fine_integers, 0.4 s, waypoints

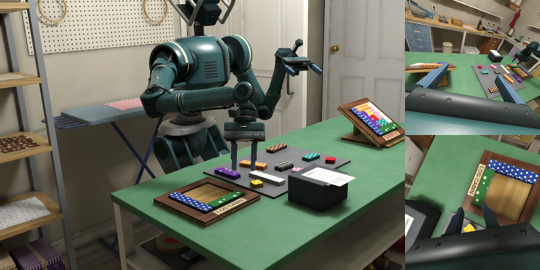R 557 -480 92, 21 -42 -88, -90 -44 0, 40. L 429 178 260, 78 -56 -28, -58 -82 5, 110. Base. Camera 1146 -1352 481, -62 74 -27, 78 63 -5
55667,-47997,9235,24018,-14911,5958,4046,42913,17794,25993,21434,-6406,15825,11000,0,0,0

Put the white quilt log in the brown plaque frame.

55876,-41001,8955,28113,-8069,7181,4046,42915,17797,25996,21439,-6403,15827,11000,-10,-11,0
